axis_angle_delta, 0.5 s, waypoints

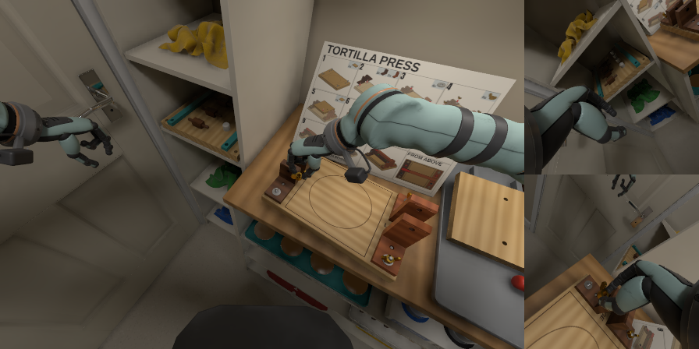R 430 -78 129, -1 -1 -100, 48 88 -1, 3, tips 14 28 104, 14 50 105, 6 38 53. L 431 337 178, 0 0 -100, -93 36 0, 12, tips 12 -22 104, 13 -57 106, 6 -36 62. Base. Camera 147 2 496, 60 1 -80, 1 -100 0

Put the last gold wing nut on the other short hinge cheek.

right position: 0.7 4.6 -4.8; rotation: -0.01 -0.06 1.00 4.6; gripper: 0.0; thumb: 0.2 1.3 -0.4; index: 0.2 -1.3 -0.5; middle: 0.0 -0.1 0.1
left position: 0.0 -0.1 0.0; gripper: 1.2; thumb: 0.0 0.1 0.0; index: 0.0 -0.1 0.0; middle: 0.0 0.0 0.0
base: 0.0 0.0 0.0
